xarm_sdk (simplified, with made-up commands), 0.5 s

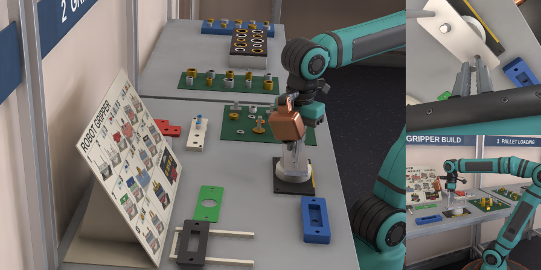R 362 134 100, 1 -1 -100, -77 64 -1, 11. Camera 729 1506 798, -9 -90 -43, -100 9 3
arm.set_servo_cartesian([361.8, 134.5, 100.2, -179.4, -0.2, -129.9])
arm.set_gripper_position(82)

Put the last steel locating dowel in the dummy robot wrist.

arm.set_servo_cartesian([357.3, 139.8, 95.6, -179.7, -0.1, -130.0])
arm.set_gripper_position(0)
